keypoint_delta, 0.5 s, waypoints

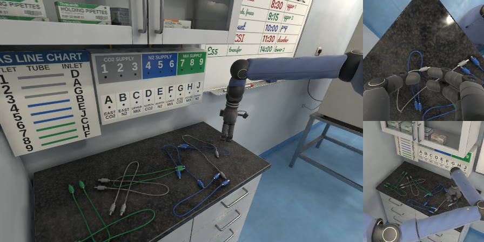R 266 523 823, -1 100 0, -21 0 -98, 14, tips 0 -19 158, 15 18 160, -15 17 160. Base. Camera 644, 3 47 88, 100 -7 0

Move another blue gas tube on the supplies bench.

R524579547507501503493501498t500500500i500501500m500501500
